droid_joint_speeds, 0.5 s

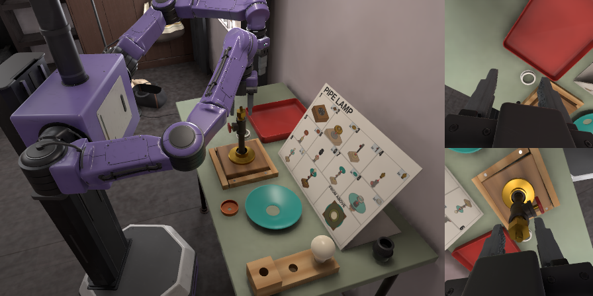R joints 89 -7 112 68 -44 -142 -142, 478 106 993, 0 0 -100, -100 -1 0, 44. L joints 134 58 49 87 76 109 -151, 529 390 992, 0 0 -100, 69 -73 0, 59. Torso joints 671. Base. Camera 491 -720 1545, -7 76 -65, 100 5 -5

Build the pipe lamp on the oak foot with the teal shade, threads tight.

[0.00, 0.01, 0.00, 0.01, 0.00, 0.00, -0.01, 0.79, 0.00, 0.00, 0.00, 0.00, 0.00, 0.00, 0.00, 0.37, 0.000, 0.000, 0.000, 0.000]
